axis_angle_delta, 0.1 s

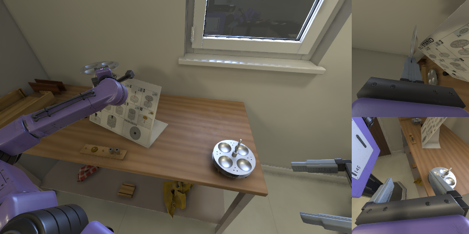R 364 -140 1091, -5 83 -56, 98 14 12, 94. L 513 583 1139, 54 84 -7, -3 -6 -100, 1. Base. Head 27 41. Camera 125 38 1412, 67 34 -66, 45 -89 0

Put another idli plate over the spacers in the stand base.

right position: 0.0 0.0 0.0
left position: 2.7 -7.1 0.5; rotation: 0.01 -0.02 -1.00 10.0; gripper: 0.0
base: 0.0 0.0 0.0
